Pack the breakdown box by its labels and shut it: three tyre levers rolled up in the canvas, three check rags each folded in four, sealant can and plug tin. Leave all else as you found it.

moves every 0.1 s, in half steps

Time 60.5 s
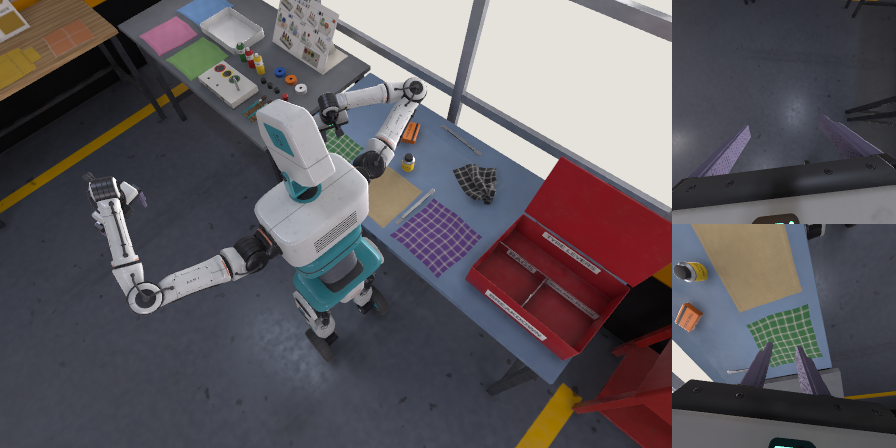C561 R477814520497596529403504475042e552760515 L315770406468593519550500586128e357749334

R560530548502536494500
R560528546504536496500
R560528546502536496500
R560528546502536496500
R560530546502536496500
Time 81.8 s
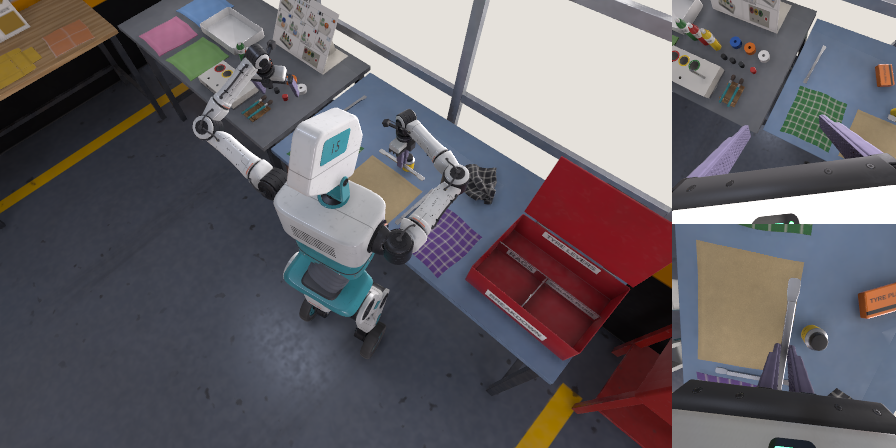C561 R547848507500600500570500571014e581784440 L428783554508593536598500478128e371762493

hold
hold
hold
L502502502500500500460
R492502496 L512516514502504500460
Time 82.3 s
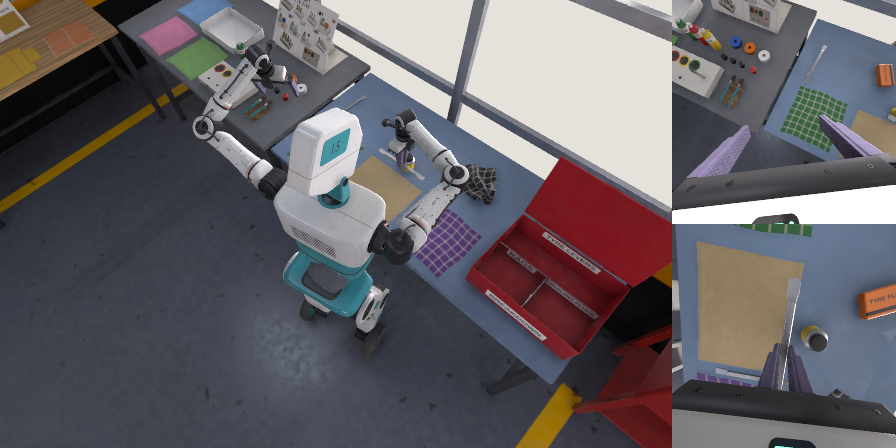C561 R546848507500600500570500571014e581784440 L428783554508593536598500478128e371762493

R484506491 L525532527504508498460e504518514
R478508487 L539550541506512496500e507530522
R473510483 L548560550508516496460e509532524
R469512481 L552564554508518496460
R469512481 L552566556508518494460
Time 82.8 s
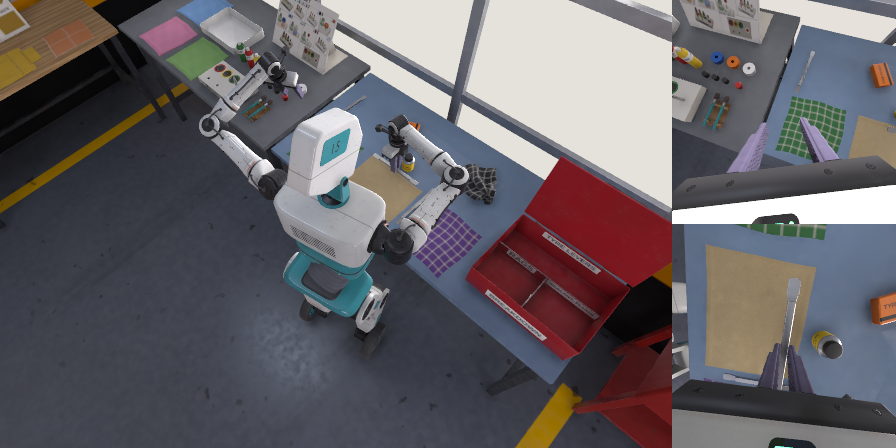C561 R540851503501600501570499571014e581785440 L438797565515591539594499467059e374767498

R469510481498502502500 L552566556508516494500
R467510481 L554566554510516494500
R467512483 L554564556510518494500
R469512483 L552564556510518494500
R469514483 L554564556510518494500
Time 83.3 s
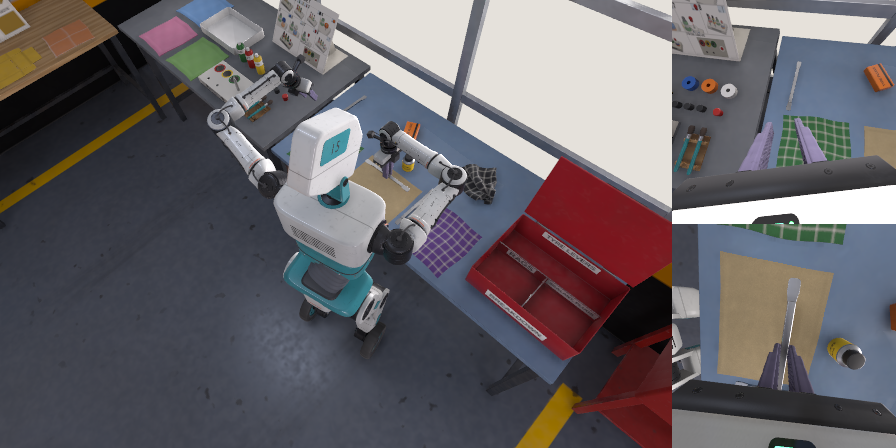C561 R531855498500600500571500571014e580787441 L454817582527587542587497450040e379769504

R471516483500502500500 L554564554510518496500
R471518483 L554566554508516496500
R473520485 L554566556508516494500
R474522487 L552564556510518494500
R476524487 L552562556510518494500
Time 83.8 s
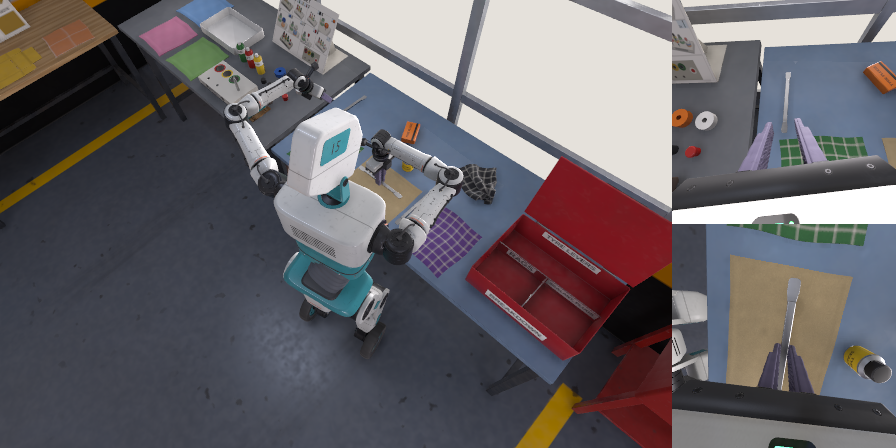C561 R523860494500600500571500570014e578790443 L469836597537582543577498437040e391772513

R478524487 L554564556510516494500
R478526489 L554564554510516496500
R480526491 L548558550510514496500
R482522491 L542550547508514496500
R486516492 L535540537506512496500
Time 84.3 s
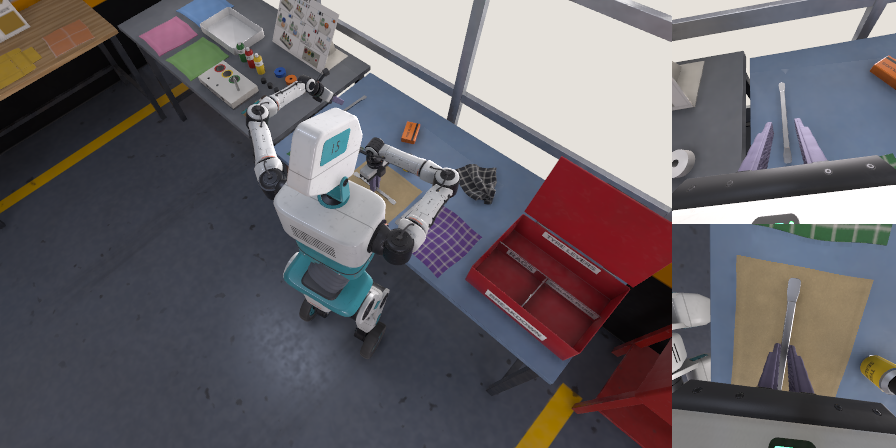C561 R517867491500600500571500570014e576794444 L482852610547578541567499426040e407782521

R490512494 L527530527506508498500
R494506496 L515514516
L504504506
L500498502
hold
L502500500
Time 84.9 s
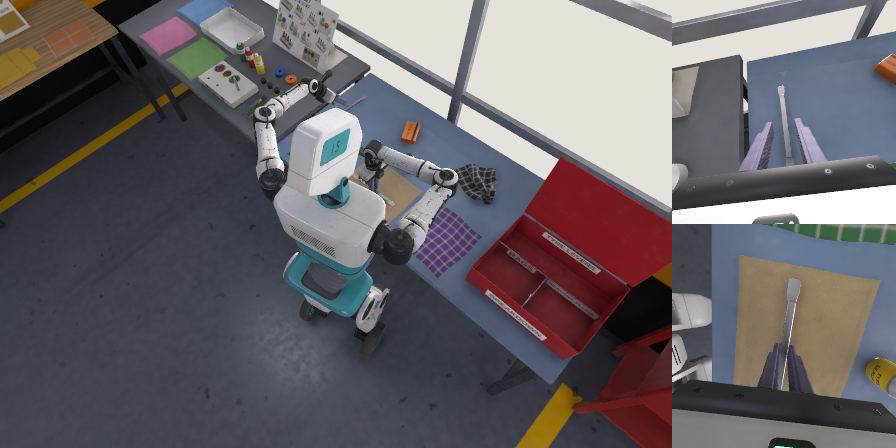C561 R516869490500600500571500570014e575795444 L485855613548577542565500424040e413787522

R500500502 L504506504502500498500
R500504502 L508514508
R500508500 L514524514502500496500
R502508500 L519528515504500494500
R500508502 L519530517504500496500
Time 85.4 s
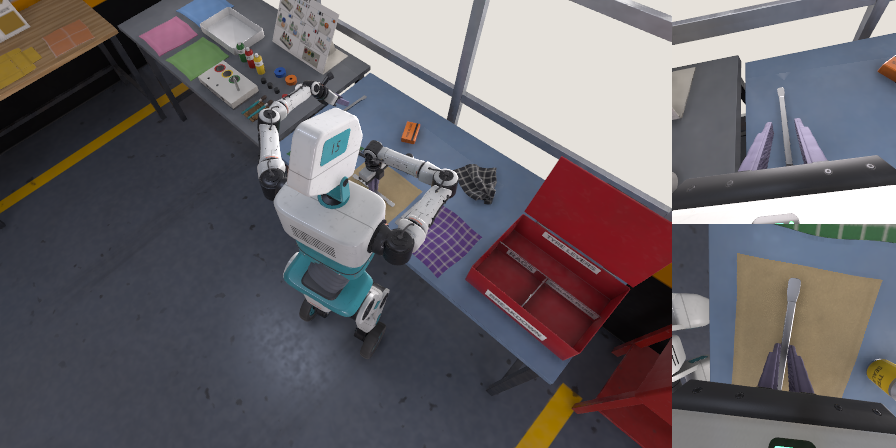C561 R517870491500600500571500570014e575796444 L488859615551575543565500424040e417792523

R500510502 L519530517504500496500
R500510500 L519532515504500496500
R500510500 L514534514
R500510500 L510534512502498498500
R502510500 L508536508
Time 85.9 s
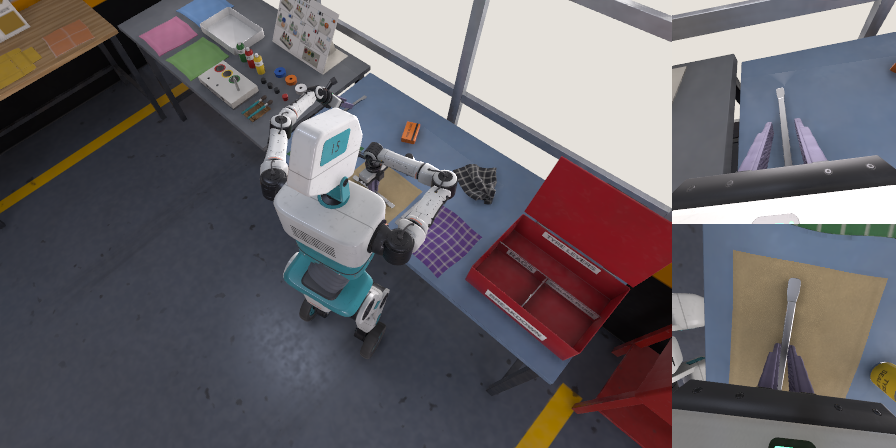C561 R517873491500600500571500570014e575797444 L492868619553572545565499424040e427801522

R502506500 L504528506502500500500
R500504502 L502520504
L502510502
R500500500
hold
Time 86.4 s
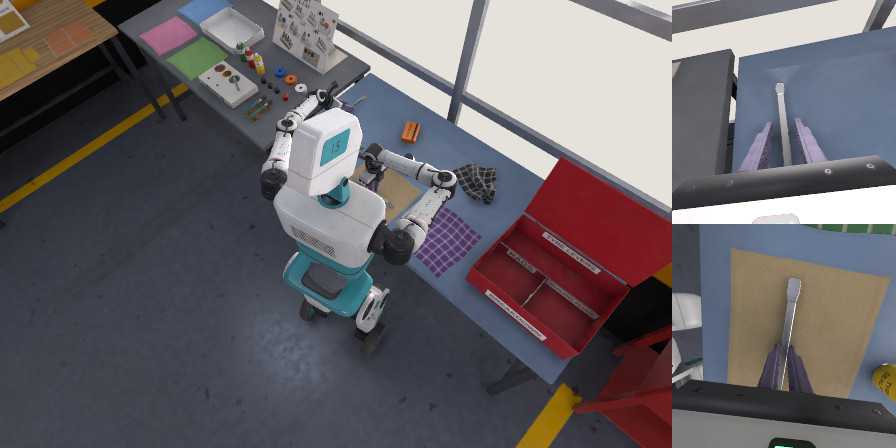C561 R517875491500600500571500570014e575798444 L493873620553572545565500424040e432804522

hold
R500500500500500500516 L500500500500500500460
hold
hold
hold
hold
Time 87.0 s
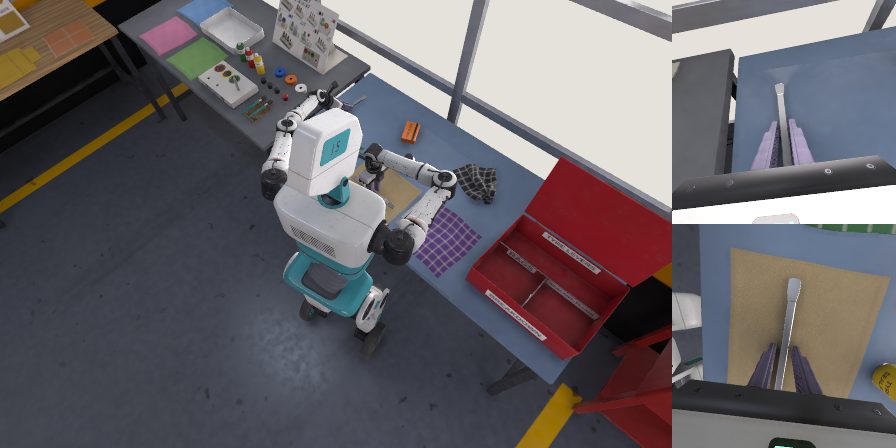C561 R517875491500600500571500570030e575798444 L493873620553572545565500424014e432804522

hold
hold
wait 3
R502482500 L494482496e472476503
R504462498502498500500 L488460488
R510446494502494500500 L481436475500502500500
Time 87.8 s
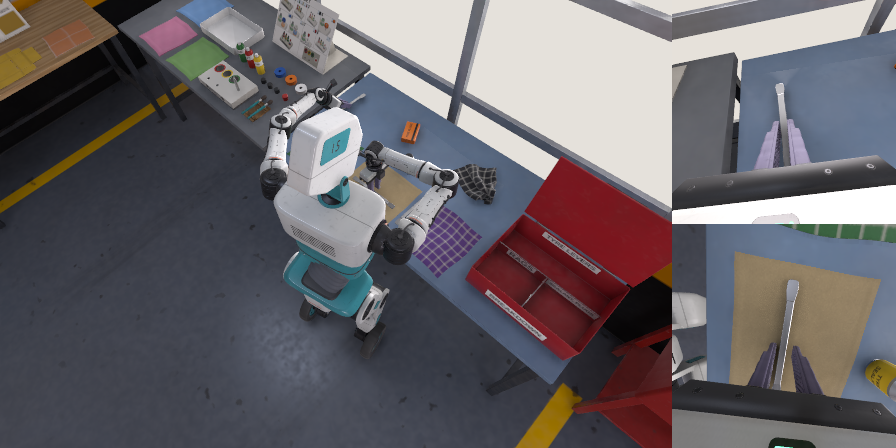C561 R517869491500600501570500571030e576796444 L491868618553572546565500424013e426800523

R516440489500488500500 L483428459500506500500
R526454487500480498500 L490440438498516500500
R530476485498474498500 L501460420498526500500
R530490485498470500500 L507472412500532498500
R529492483500470500500 L509474408500534498500e441484482
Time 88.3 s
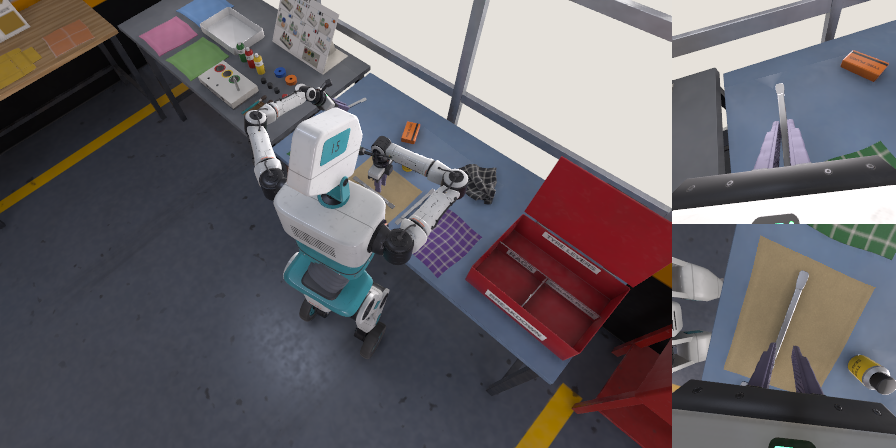C561 R525860487500600501553499585030e582790439 L490855599561572534549500413013e404789520

R529492483500472500500 L509478406500534500500
R532490485498472500500 L511478406500534500500
R532490485498472500500 L511480406500536500500
R532492485500470500500 L511478408500536500500
R530492485500470500500 L509478406500534500500
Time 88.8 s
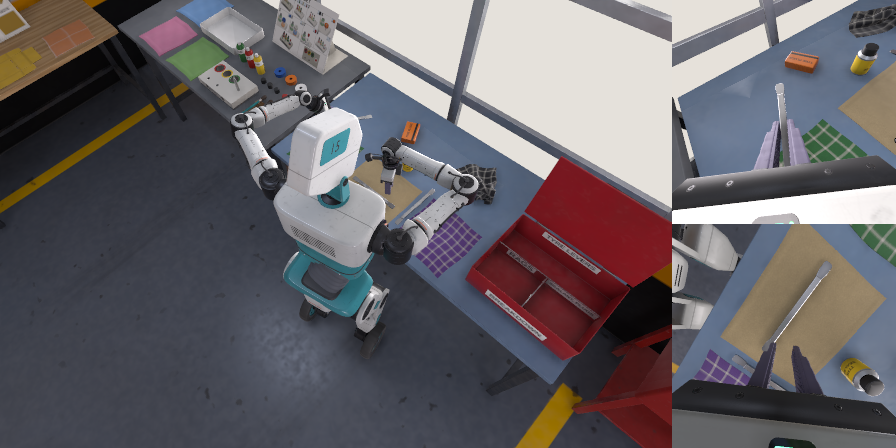C561 R533858483500600501527499596030e588789433 L492850573568572514520501402013e392787515

R530492485500472500500 L509480406498534500500
R529492483500472498500 L511484406498534498500e480496491
R529492483500472498500 L513494406500534498500e486498492
R530490485498472500500 L517502407500534500500e494502496
R532490485498472500500 L521512409500532500500e500504500
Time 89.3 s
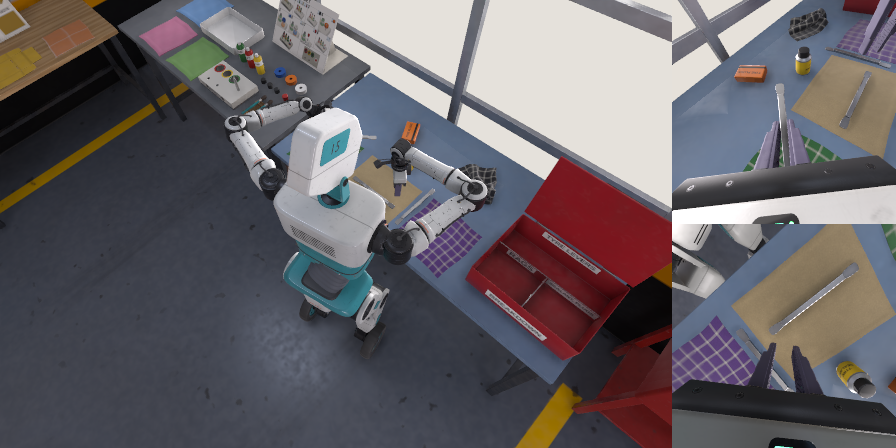C561 R541855478500600500500500600030e594787426 L495848547569572492488500401013e387787512

R532492485500472500500 L523516409500530500500
R530492485500470500500 L521518409500530500500
R530490485500470500500 L521516411498532500500
R530492485500472498500 L521516411498532500500
R530496485500472498500 L521518409500530500500
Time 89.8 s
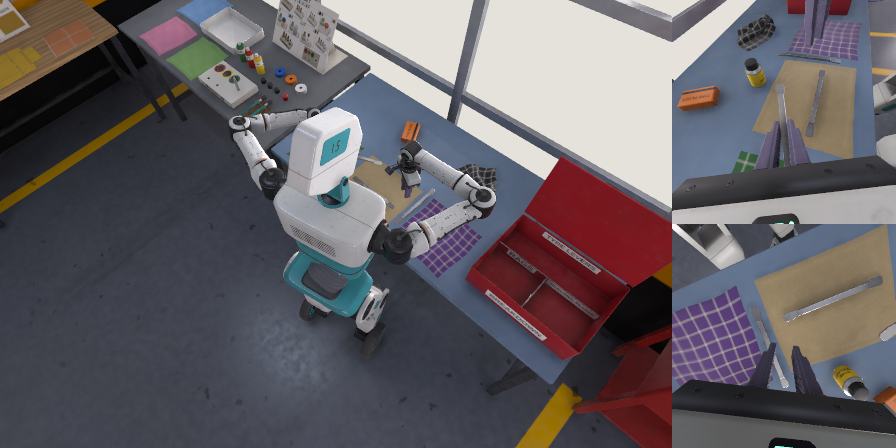C561 R550853474500600501473499596030e599786418 L501854522563572472460500408013e390789513

R528500487498472500500 L521518411500530498500e524504513
R524506489498472500500 L519518411500530500500
R522512493500472500500 L519516411500530500500
R522516493500470500500 L519518411500530500500
R522516493500472500500 L521520415500528500500
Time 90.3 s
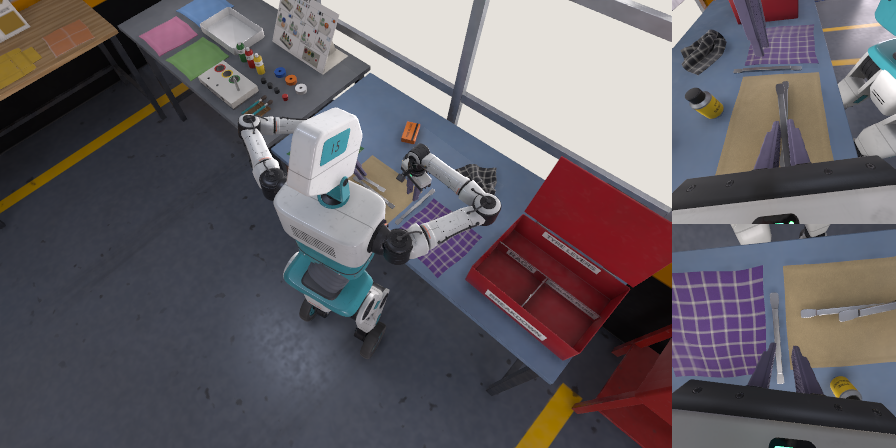C561 R556856472500600500447500585030e601787412 L507859498553572456436500423013e397791517

R520514495500474500500 L524526427500522500500
R516512495500476500500 L526530439498514500500e543510515
R512510496500482498500 L525528459
R510508496500488498500 L521524475500502498500
R506504498500492500500 L510514488
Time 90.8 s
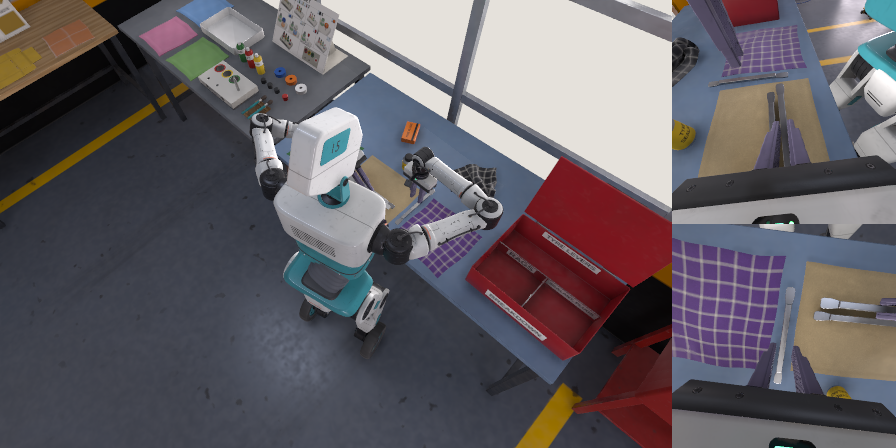C561 R560859471500600500433500574030e603788409 L513866485549572450429500430013e408794521

L502504498500500500500
hold
hold
R500508500500500500495 L500502500
R500518500 L500506500
R500528500500502500500 L500510500
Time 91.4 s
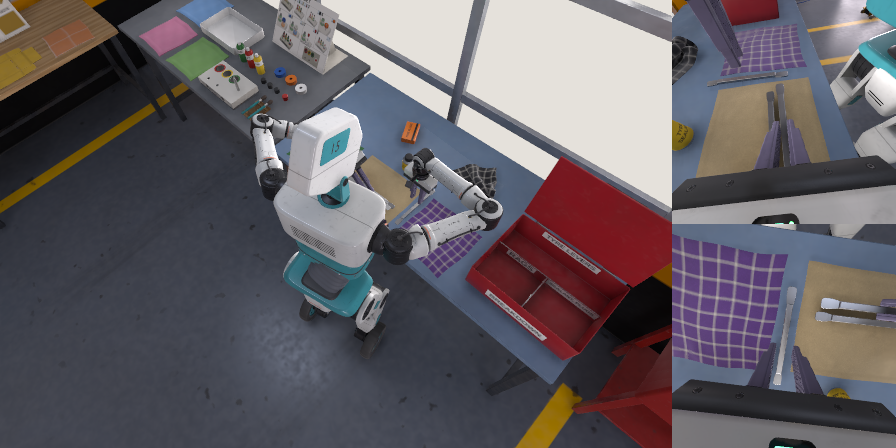C561 R560860471500600500432500573030e603789409 L513867485549572450429500430013e409795521

R500534500 L502512498
R500538500 L500512498
R500538500 L500512498
R500538500 L500512500
R500534498 L500512500
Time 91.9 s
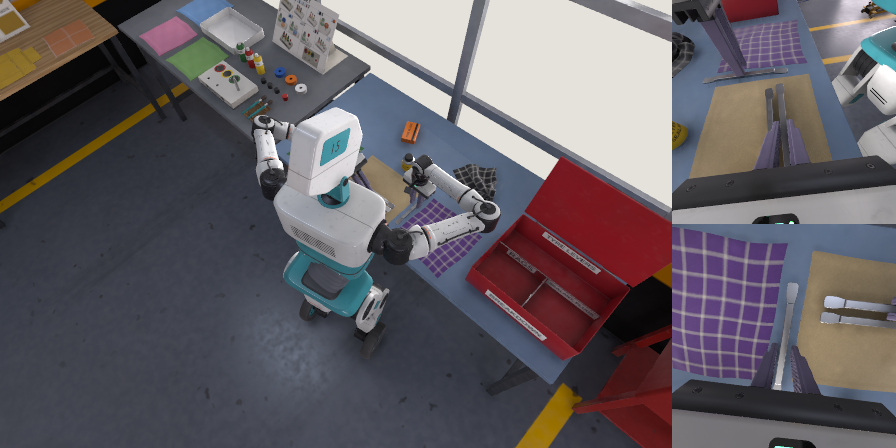C561 R560871471500600500433500574025e602794409 L513871485549572450429500430013e409797521

R500528498 L500510500
R500518500 L500506500
R500510500 L500502500
hold
R500500500
hold
R500500500500500500475 L500500500500500500510
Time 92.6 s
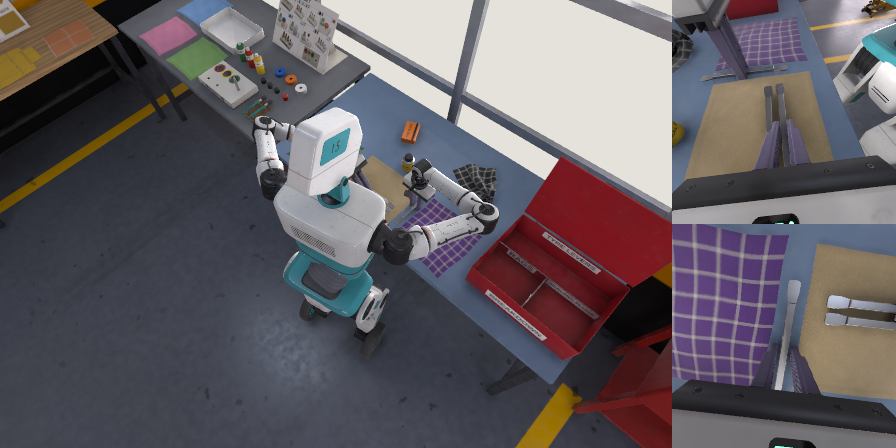C561 R560875470500600500433500574025e602796409 L513873485549572450429500430013e410798521

L500500500500500500505
hold
hold
L500500500
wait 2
R500480500 L498490502
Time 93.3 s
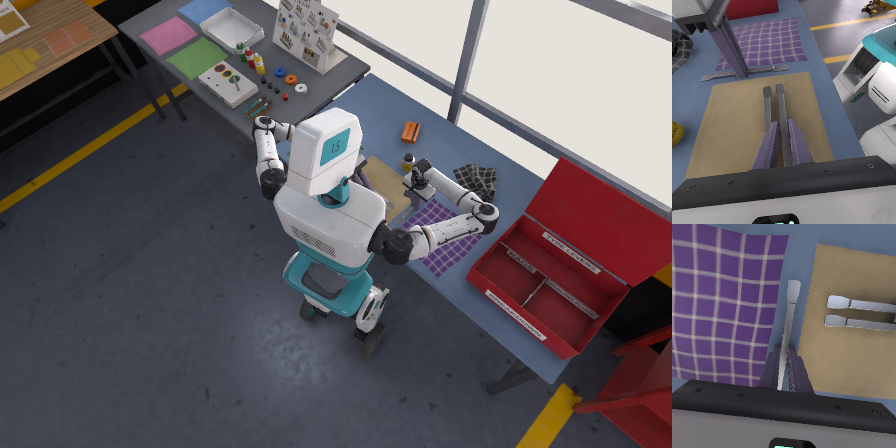C561 R560875470500600500433500574014e602796409 L513873485549572450429500430018e410798521

R498460500500504500500e502476502 L494480504
R494452500500514500500 L490474510502500502500e488478500
R490456498498526500500 L484470513e490472500
R488468498498532500500 L483470517504500504500e486474498
R488482498500532500500 L479474521506500506500
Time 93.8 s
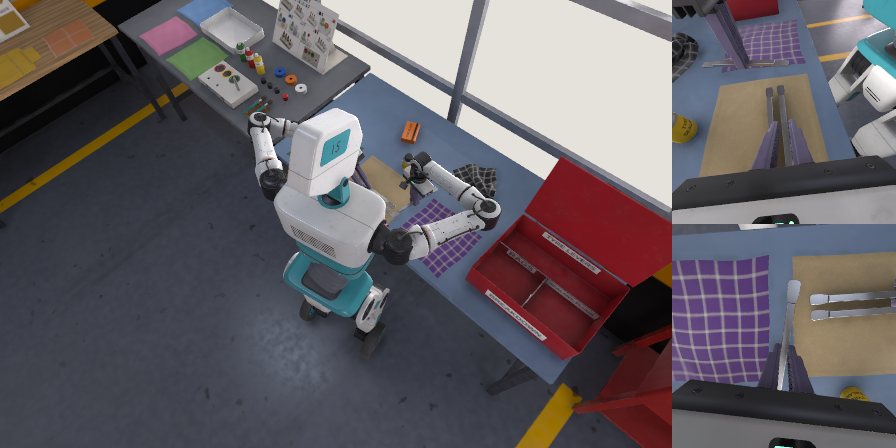C561 R558865470500600499449501586014e602791410 L509865488547574453429500430018e406792520

R486488500500534500500 L475476523506500508500
R486488498500534500500 L473480525506500508500
R486488498500534500500 L473482527508500508500
R486490498500532500500 L473482527508502508500
R488490498500532500500 L473484527508500510500
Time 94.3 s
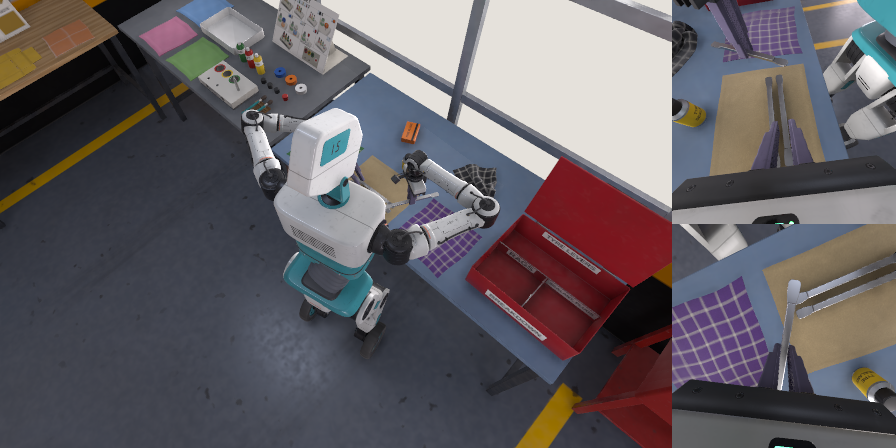C561 R554862470500600499479501598014e602791412 L502859496542581458429500430018e401787519

R488490500500534500500 L473484527508500510500
R482490501500534500500 L473484527508500508500
R478492503500534500500 L473484527508500508500
R470496507500532500500 L473482527508500510500
R464498511500532502500 L473482527508500510500e494480496
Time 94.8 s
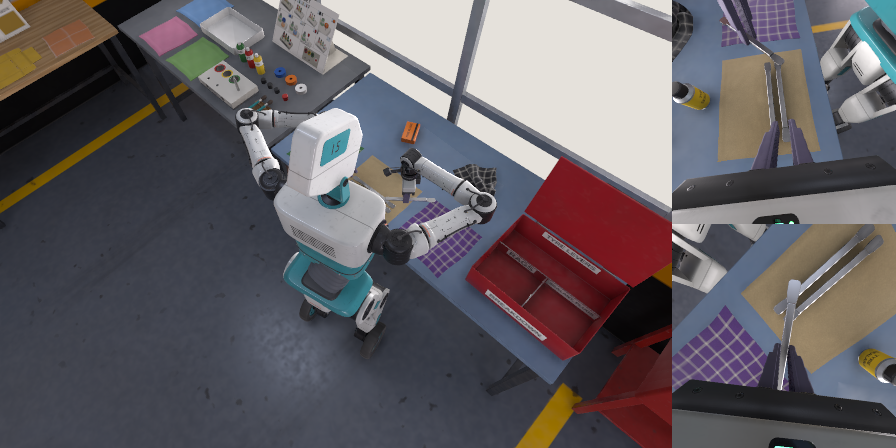C561 R548860471500600499512501599014e600791416 L495855503535587465429500430018e398783517

R462500513500534500500 L473484527508500510500e494480496
R460502513502534500500 L471484527508502510500e490480494
R460502513502534500500 L471484527508502508500e492486494
R460500513500534500500 L471484527508500508500
R460500513500534500500 L469486525508500510500
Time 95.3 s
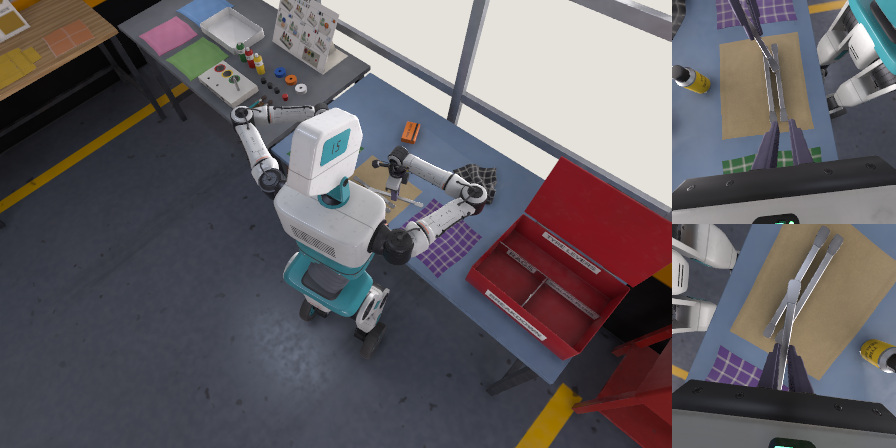C561 R537861475500600500543500590014e594792425 L486850511528592472429500430018e395779516

R460502513500534500500 L467488523510500510500
R460500513500532502500 L465490521510500510500
R458500515500532502500 L463494519508500510500
R449506520502530500500 L461496517508500510500
R441512526502524500500 L460498513508500508500
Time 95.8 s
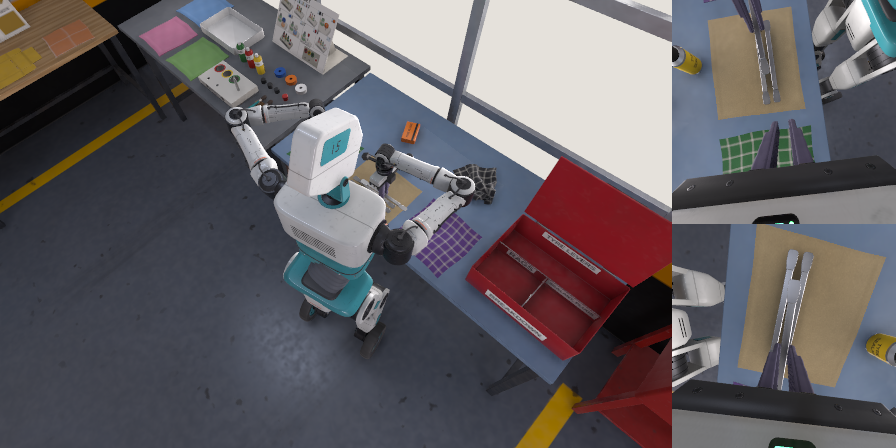C561 R526862479500600500567500575014e587793434 L478848516520596480429500430018e391778513

R439516530500514500500 L462500511506500508500
R443516530 L466502509506500508500
R455514526 L472502509506500506500
R467510519 L478500505504500504500
R480506511 L488500502
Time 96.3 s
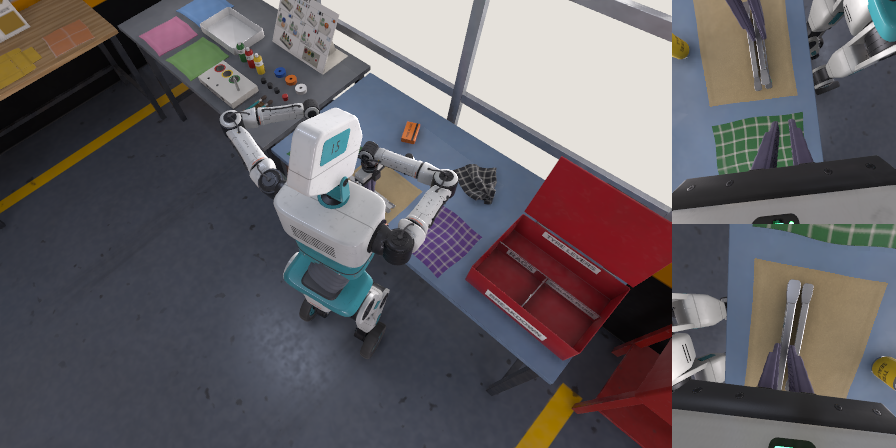C561 R512866486500600500571500570014e575796444 L469848518515598486429501430018e386778511

hold
hold
R502498498500502500500
hold
R500498500
R500500500
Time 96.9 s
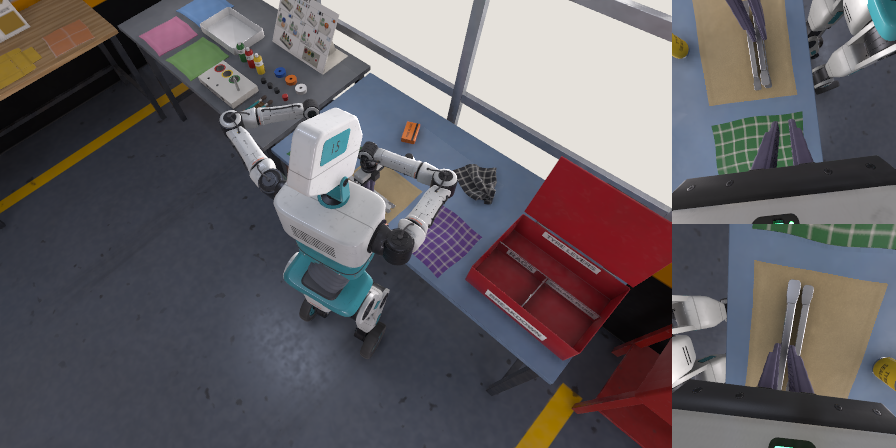C561 R512866486500600500572500570014e574796445 L469848518515598486429500430018e386778510

R500512500
R500524500500498500500
R500528500
R498526500
R498514498
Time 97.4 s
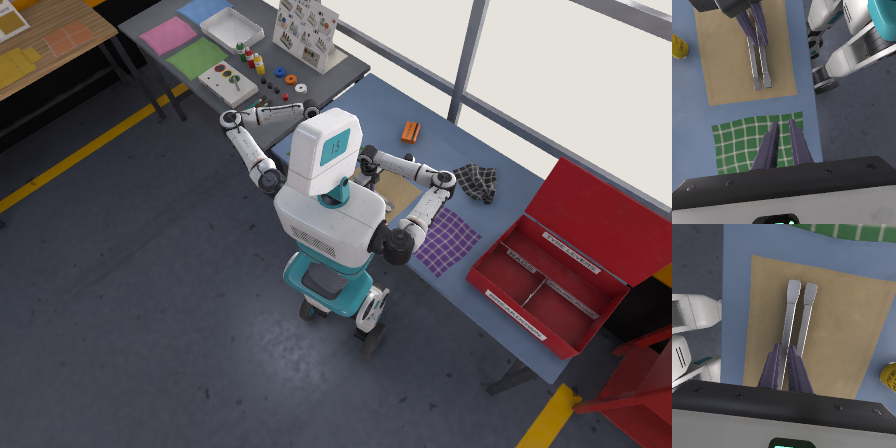C561 R512872486500600500571500570014e574799444 L469848518515598486429500430018e386778510

R500504498
hold
hold
R500500500500500500516
hold
hold
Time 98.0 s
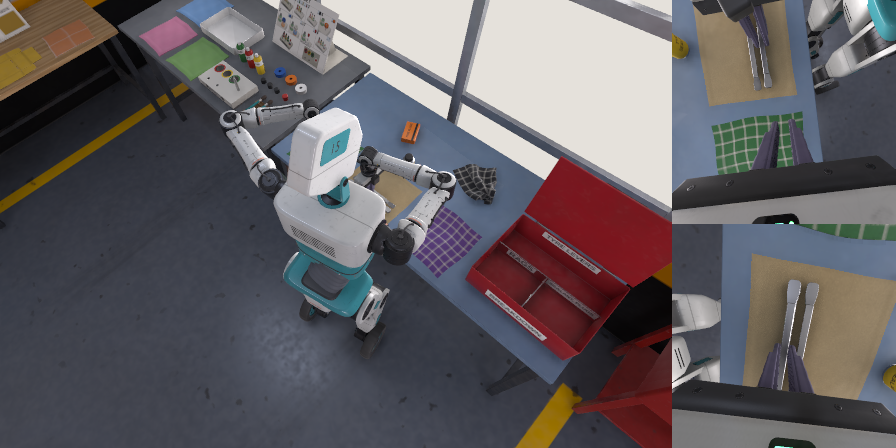C561 R512873486500600500571500570019e574800444 L469848518515598486429500430018e386778510

hold
hold
hold
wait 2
R502486500 L508506490500500502512
R504474496 L515514475502500504500
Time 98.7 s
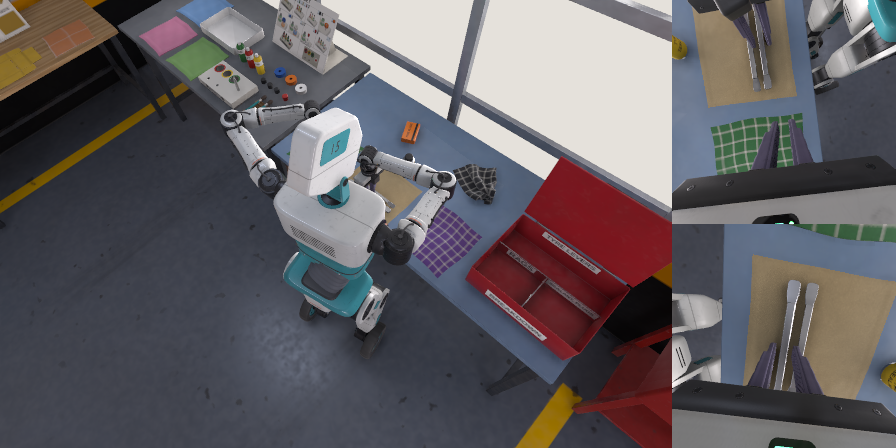C561 R512871486500600500571500570030e574799444 L470849517514598486429500430018e386778511

R507468482e514474496 L523522461504500504500e520490513
R509468464e520474489 L527528455506500504500
R508476454e523488483 L528530453506500506500
R508490448 L528530451506500508500
R510498444 L528530451506500508500
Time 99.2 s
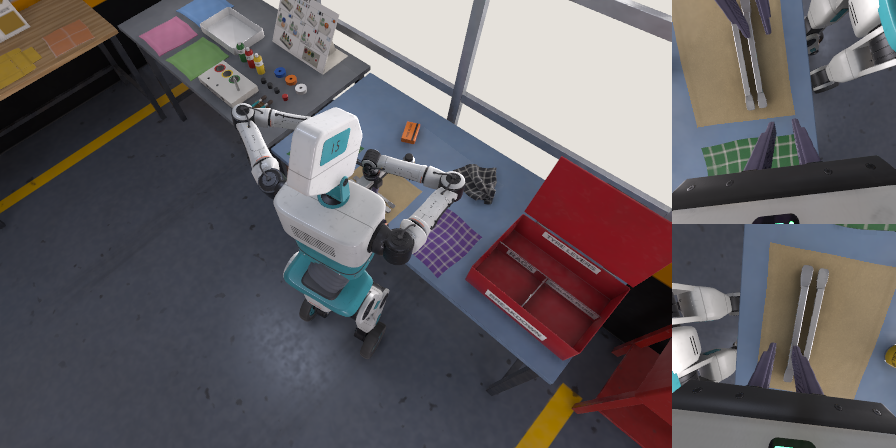C561 R514865475500600500571500570030e580795440 L477857504508599492429500430030e396776516

R510500442498500498500 L530528453508500508500
R508500444 L530528453508500508500
R508500448 L529528455508500508500
R507500458 L523524465506500508500
R503500470 L515516475504500506500
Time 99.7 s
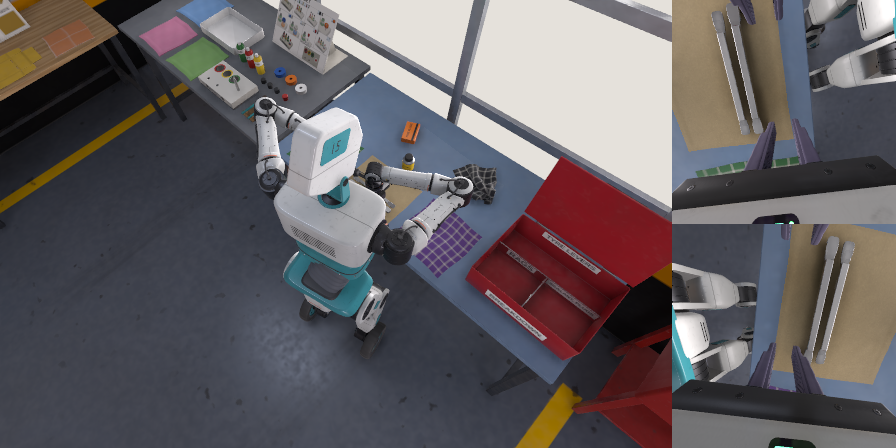C561 R516865461500600500571500570030e586795435 L484864493500600499429499430030e417776522

R501500484 L506508488
hold
L500500500
hold
R500502500
R500506500 L500504500
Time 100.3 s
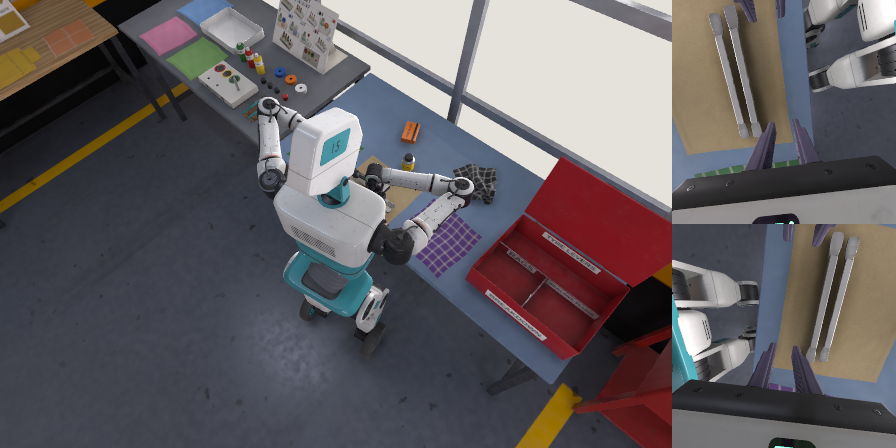C561 R516865460501600500571500570030e586795434 L485865492500600499429499430030e419776523

R500512500 L500512500
R498520500 L502520500502500500500
R498524500 L502522500
R500524500 L500524502e504506502
R500524500 L500524502500502498500
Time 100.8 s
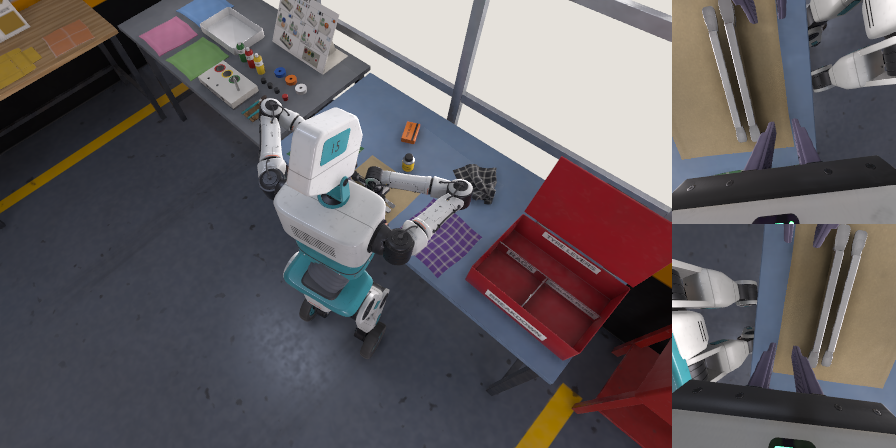C561 R516870460501600500571500570030e586798434 L485870492500600500429500430030e421779523

R500526500 L502524500
R498524500502500502500 L500524500
R498518500 L500518500
R500512498 L500512500
R500510498
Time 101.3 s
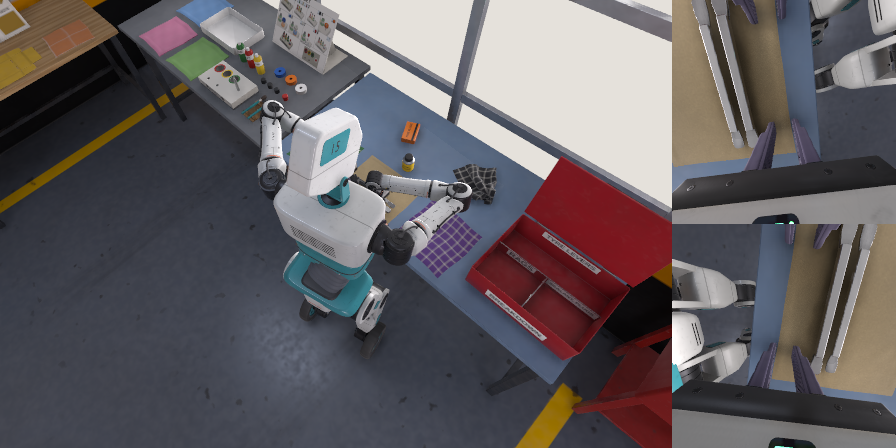C561 R516875460500600501571499570030e586801433 L485875492501600501428501430030e422781523

hold
hold
R504508502498500500485 L502506502500500500485
R506508504 L504506504
R508508506 L506506506498500502500
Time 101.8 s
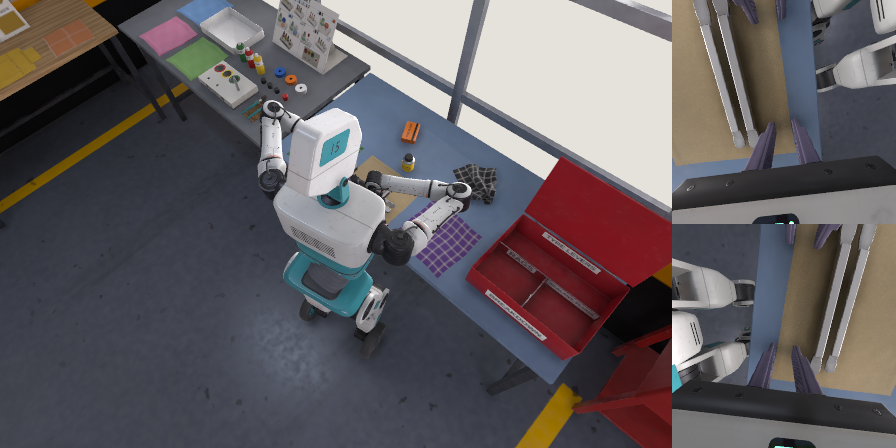C561 R516875460501600501571499570029e586801433 L486875493501600501428502430027e422781523

R508508506 L506506508
R504508502
hold
hold
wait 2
R502508500498500502493 L502506502500500500493
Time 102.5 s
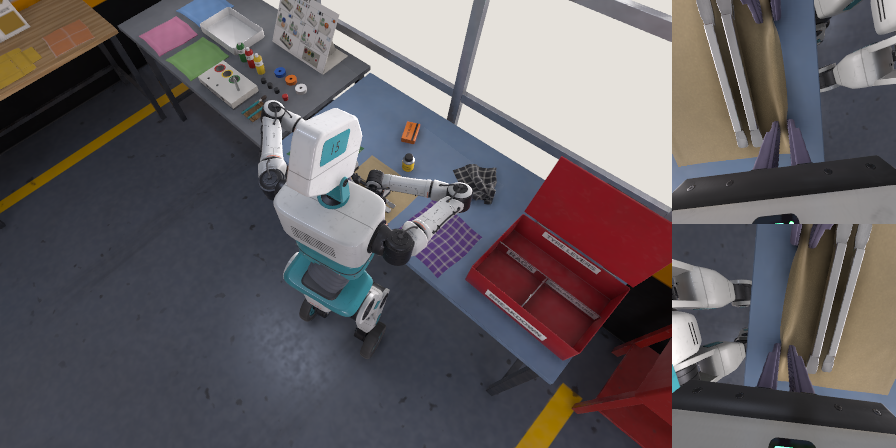C561 R517875461501600501571499570015e586801433 L486875493501600501428501430015e422781523

R504508502498500502493 L502506502500500500493
R504508502498500500493 L502506504500500500493
R506508504 L504506504
L502504504
R504506502 L502504504
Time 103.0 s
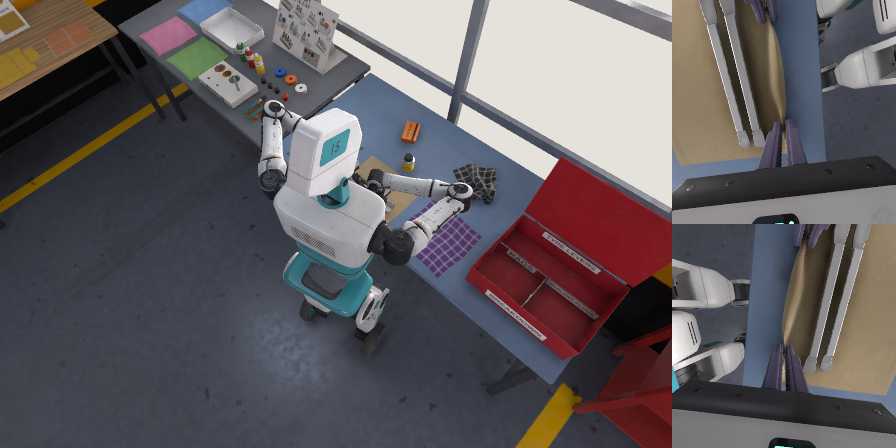C561 R518875462500600501571499571006e587801433 L487875494501600501428501430008e423781523

hold
R504506500500502500495
R502506500
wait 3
R502504498 L500502502
R502502498 L500500502
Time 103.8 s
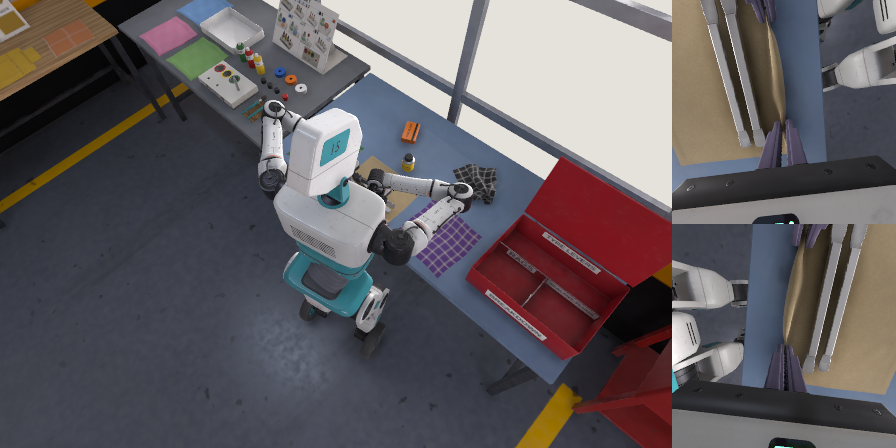C561 R518875462500600501571499570003e587800433 L487875494501600501428501430008e423781523

R502500500 L500496502
R502498500498500500500 L500496500
L500496500
L500498500
hold
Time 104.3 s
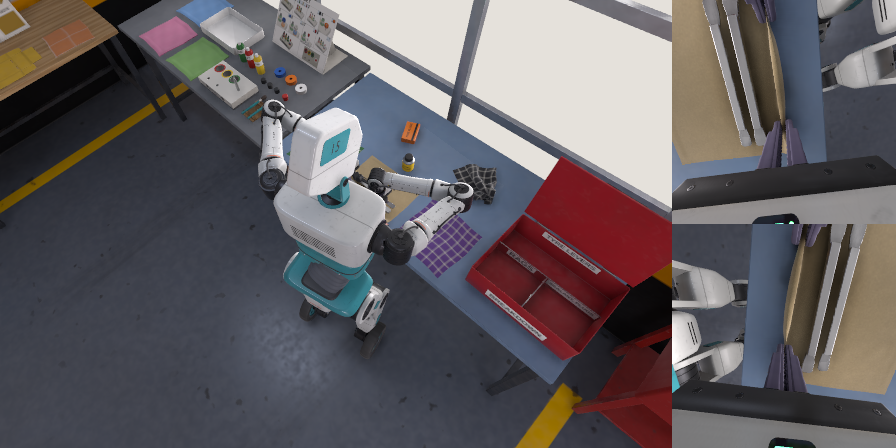C561 R518874462500600500571500570003e587800432 L487874494501600501428501430008e423781523

hold
R502496502498500502500 L502496502496500504500
R506490504494500506500 L504490504494500506500
R508486506490500510500 L506486508490500510500
R506484508488500512500 L506486508486500514500
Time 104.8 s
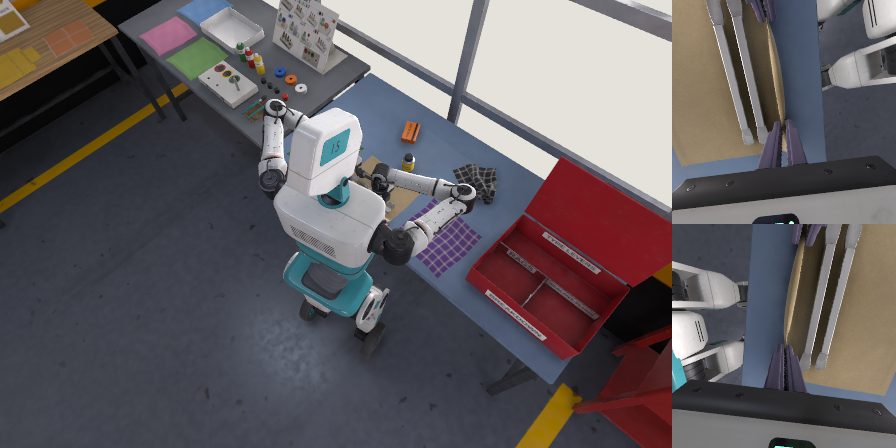C561 R519872463494600495571508570003e589800431 L488872495495600495429492430008e424780523

R506486508484500515500 L506486506486500514500
R506488506484500515500 L506488506486500514500
R508490506484500515500 L506490508484500515500
R508490508485500517500 L506490508484500515500
R508490508485500517500 L508490508487500516500e534502499
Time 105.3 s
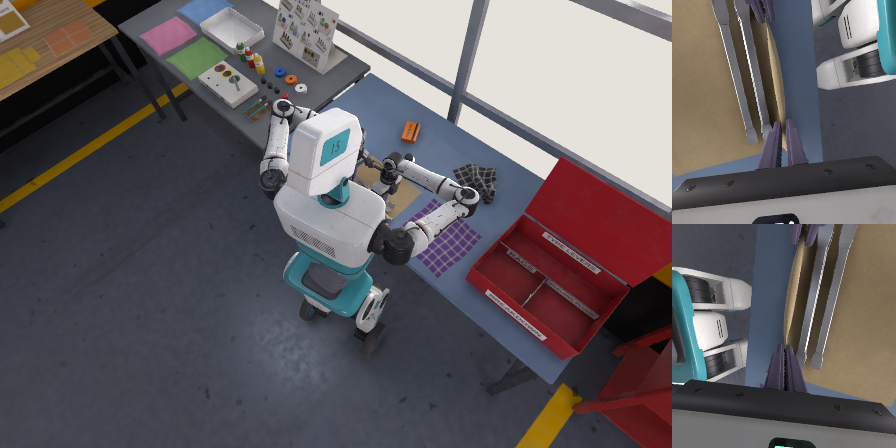C561 R521869465479596480568528567003e591801428 L490868497481596480431473433008e432781523

R508492508486500514500 L508492508487500516500e540498497
R508494508486500514500 L508494508486500514500e538508497
R508494508484500515500 L508494510486500514500e532514497
R510496508484500515500 L508496510486500514500e540512495
R510498510484500515500 L510498510486500514500
